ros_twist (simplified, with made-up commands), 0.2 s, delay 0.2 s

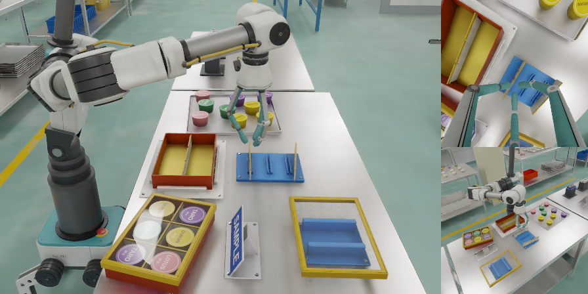R 628 -312 88, 0 0 -100, 100 -2 0, 19, tips 0 -16 200, 14 8 199, -14 8 200. Base. Camera 573 -1235 598, -2 87 -50, 100 2 -1

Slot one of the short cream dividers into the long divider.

twist: {linear: {x: 0.004, y: 0.001, z: -0.104}, angular: {x: 0.00, y: 0.00, z: 0.00}}
gripper: {position: 0.019}
thumb: {thumb_x: 0.000, thumb_y: 0.000, thumb_z: 0.000}
index: {index_x: 0.000, index_y: 0.000, index_z: 0.000}
middle: {middle_x: 0.000, middle_y: 0.000, middle_z: 0.000}
cmd_vel: {linear: {x: 0.000, y: 0.000}, angular: {z: 0.00}}
